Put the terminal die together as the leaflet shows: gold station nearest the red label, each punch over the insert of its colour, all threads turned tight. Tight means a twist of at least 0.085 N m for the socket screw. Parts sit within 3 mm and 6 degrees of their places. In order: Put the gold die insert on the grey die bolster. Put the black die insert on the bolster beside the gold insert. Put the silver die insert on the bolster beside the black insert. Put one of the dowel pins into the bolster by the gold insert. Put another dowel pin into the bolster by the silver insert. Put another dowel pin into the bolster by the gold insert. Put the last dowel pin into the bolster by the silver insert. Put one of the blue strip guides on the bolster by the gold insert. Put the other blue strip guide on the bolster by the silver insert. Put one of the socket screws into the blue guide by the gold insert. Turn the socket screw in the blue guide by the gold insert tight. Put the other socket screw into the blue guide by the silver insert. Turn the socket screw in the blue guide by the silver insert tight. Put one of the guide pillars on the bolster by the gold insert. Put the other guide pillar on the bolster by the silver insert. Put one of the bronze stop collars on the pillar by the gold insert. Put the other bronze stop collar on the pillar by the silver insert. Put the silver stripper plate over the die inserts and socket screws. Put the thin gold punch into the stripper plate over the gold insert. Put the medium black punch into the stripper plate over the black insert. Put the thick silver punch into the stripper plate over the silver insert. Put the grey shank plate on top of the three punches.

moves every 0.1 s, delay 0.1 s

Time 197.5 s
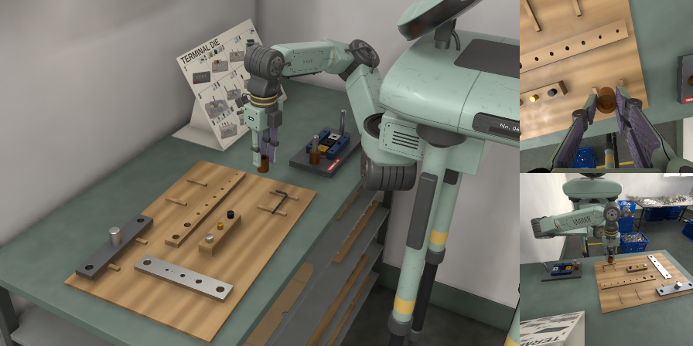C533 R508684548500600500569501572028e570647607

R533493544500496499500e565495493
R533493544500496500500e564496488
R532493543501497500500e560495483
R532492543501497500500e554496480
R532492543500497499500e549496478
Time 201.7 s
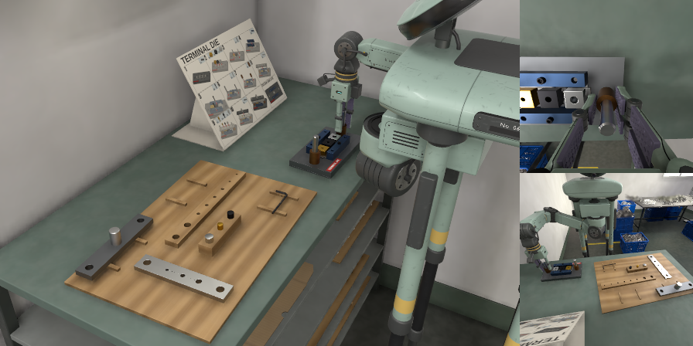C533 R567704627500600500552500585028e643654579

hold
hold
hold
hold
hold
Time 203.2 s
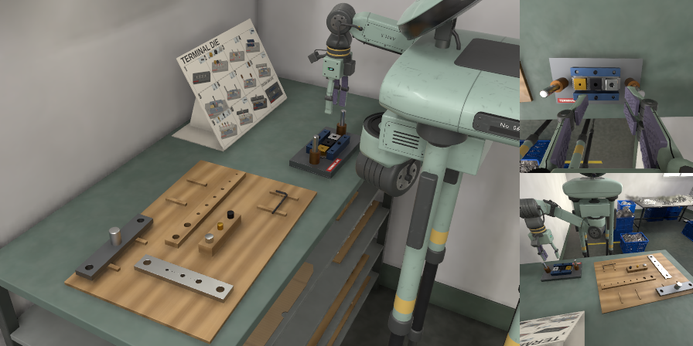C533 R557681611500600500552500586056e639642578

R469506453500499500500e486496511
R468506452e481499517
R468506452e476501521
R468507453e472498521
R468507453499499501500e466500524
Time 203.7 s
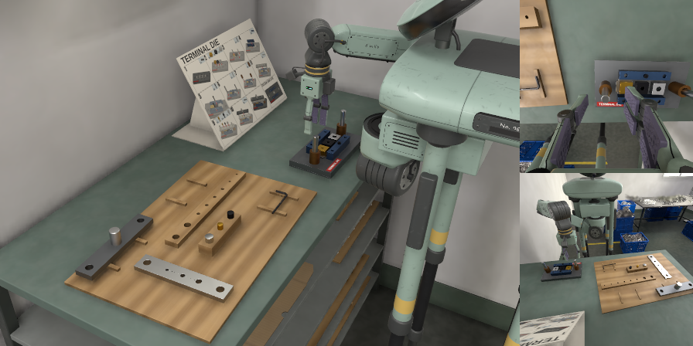C533 R540684586501600501551499586056e630640586

R468506452e460498524
R469506452e453502526
R468506453499499500500e448496522
R468506453e441498520
R469506453e437501518
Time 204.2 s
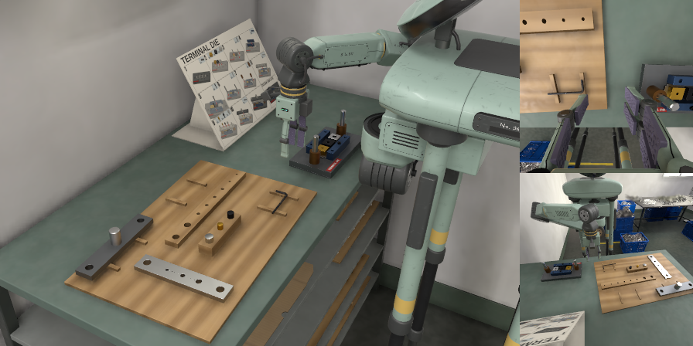C533 R524687562501600501550499587056e608638598

R468506452499499501500e431503514
R468506453e428504508
R468505453e426507503
R469506454e427508496
R468506453499499501500e427510490
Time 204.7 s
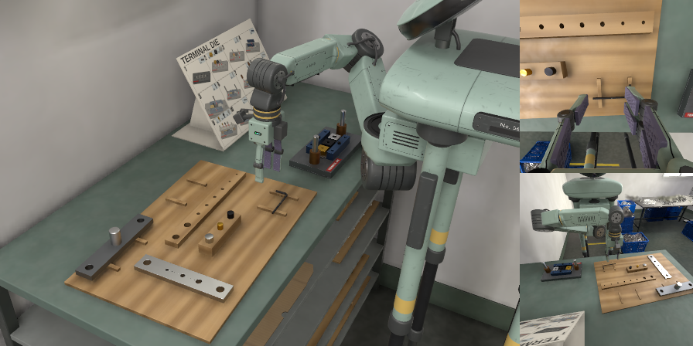C533 R507690537500600500549499587056e571639603

R469506454e434505482
R468505453e436504476
R469505454500499500500e440505472
R469506454e446502468
R468506454e454498466
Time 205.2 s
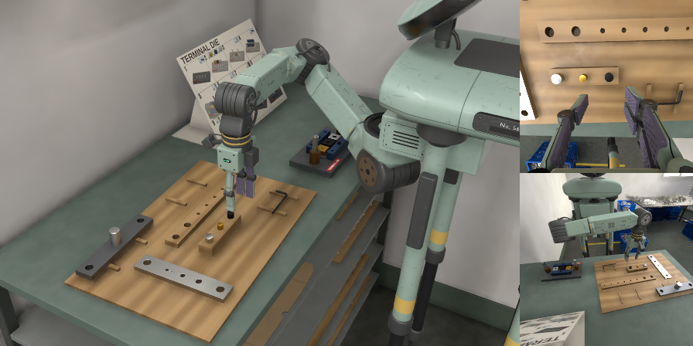C533 R491693512501600501547499588056e535642593

R468505453499499502500e453506462
R468505454e454514461
R469506455500499501500e460511460
R468506453
R469509456
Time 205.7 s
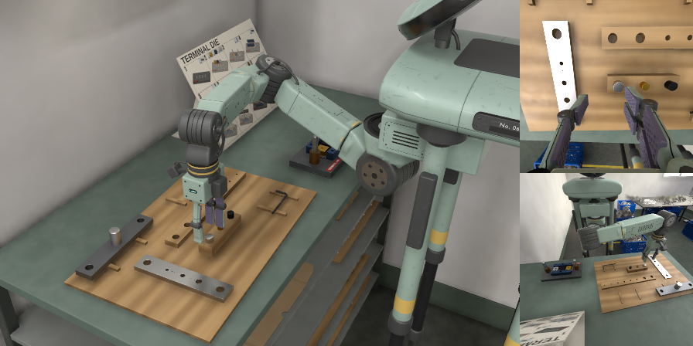C533 R474696488501600501546499589056e510645573

R471514461499499501500
R479520471
R488524484
R495520495
R497511500
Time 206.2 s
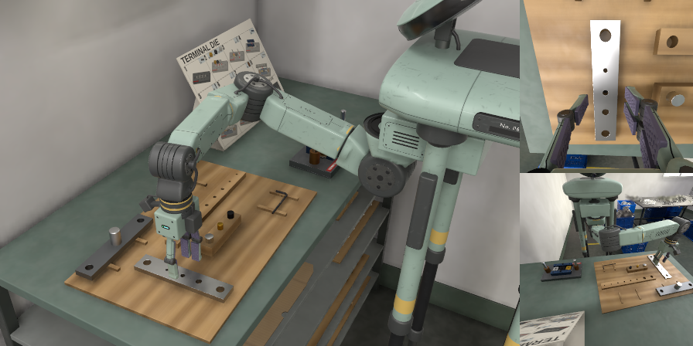C533 R463705472501600500545499589056e499648555

R499503501
hold
hold
hold
R500505500
R500510500
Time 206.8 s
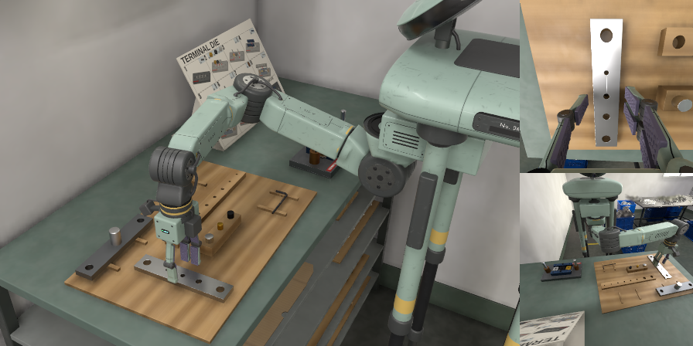C533 R463707472500600500545500589056e498650555

R500513500
R500512500
R500508500
hold
hold
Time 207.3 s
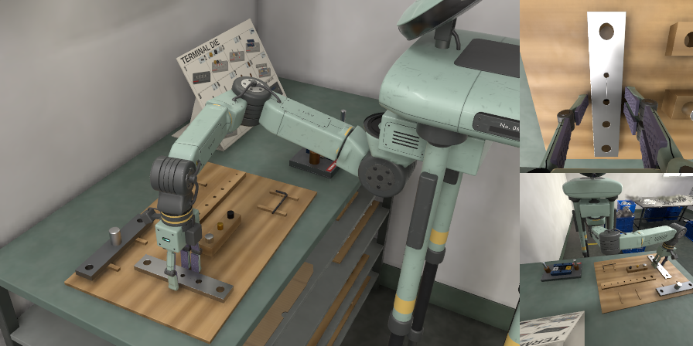C533 R463712472500600500545500589056e498652556

hold
hold
R500500500500500500476
hold
hold
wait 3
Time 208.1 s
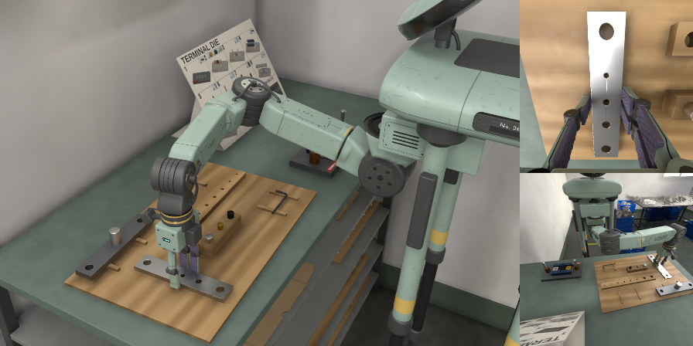C533 R463712472500600500545500589044e498652556

R500497500
R502485503500499500500
R505472508500498500500
R515467521500494500500e513489520
R524470534500489501500
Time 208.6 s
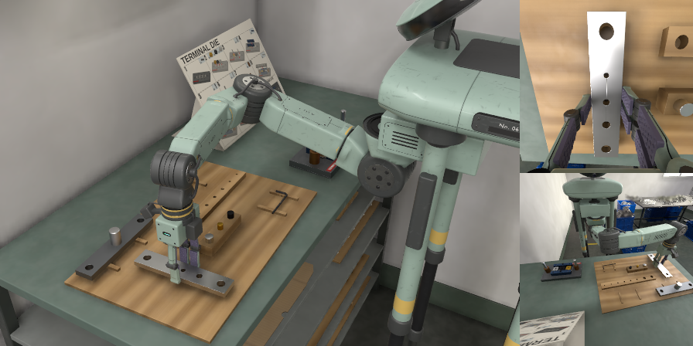C533 R464707473500600500544500590044e499649557

R529477543500486500500
R530483546500486500500
R531488545501486499500
R532488547501486499500
R532487547500485499500e535511540
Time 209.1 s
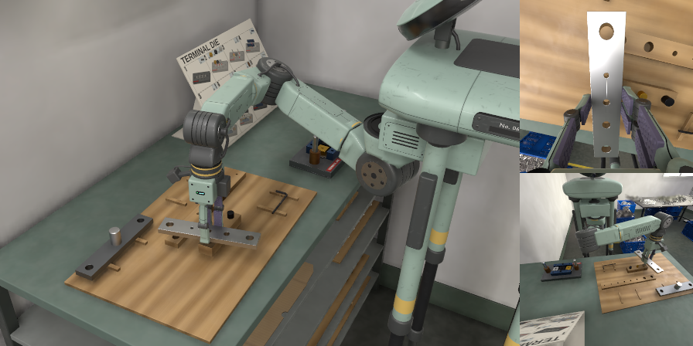C533 R477698492499600500525501597044e513647577

R532487547500485500500e539511539
R532488546500486499500e548498535
R532487546501486499500e553494532
R531487545501486499500e557492528
R531487547500486500500e560499526
